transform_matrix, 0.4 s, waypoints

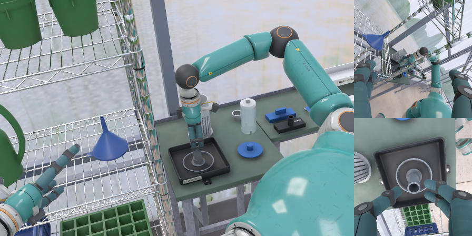R 497 -107 96, 1 -1 -100, -78 63 -1, 40, tips 0 -29 145, 12 28 146, -12 28 146. L 432 348 331, 33 -94 -10, -51 -27 81, 126, tips 0 75 145, 12 -74 147, -12 -74 147. Base. Camera -234 573 858, 64 -54 -55, -70 -70 -12
right matrix: -0.631 -0.776 0.007 0.497 -0.776 0.631 -0.015 -0.107 0.007 -0.015 -1.000 0.096; gripper: 0.040; thumb: 0.000 -0.029 0.145; index: 0.012 0.028 0.146; middle: -0.012 0.028 0.146
left matrix: 0.789 -0.515 0.334 0.432 0.220 -0.271 -0.937 0.348 0.573 0.813 -0.100 0.331; gripper: 0.126; thumb: 0.000 0.075 0.145; index: 0.012 -0.074 0.147; middle: -0.012 -0.074 0.147
base: 0.000 0.000 0.000

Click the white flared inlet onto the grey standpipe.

right matrix: -0.333 -0.943 0.008 0.503 -0.943 0.332 -0.017 -0.143 0.013 -0.013 -1.000 0.177; gripper: 0.050; thumb: 0.000 -0.034 0.145; index: 0.012 0.033 0.146; middle: -0.012 0.034 0.146
